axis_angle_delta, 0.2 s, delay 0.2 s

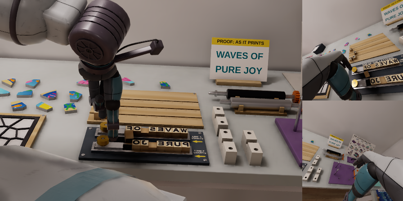R 774 -386 315, 0 0 -100, 100 0 0, 119, tips 21 -14 152, 30 130 154, 6 130 155. L 693 77 77, -1 -8 -100, -76 -64 6, 56, tips 21 -3 153, 21 -105 154, 8 -54 93. Camera 26 -273 502, 84 32 -45, 37 -93 5

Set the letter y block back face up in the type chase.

right position: 0.0 -0.1 -0.1; thumb: 0.0 0.0 0.0; index: 0.0 0.0 0.0; middle: 0.0 0.0 0.0
left position: 1.1 -0.4 0.5; rotation: -0.23 -0.01 -0.97 23.6; gripper: 3.2; thumb: 0.0 -1.8 0.0; index: 0.1 1.7 0.0; middle: 0.0 0.0 0.0
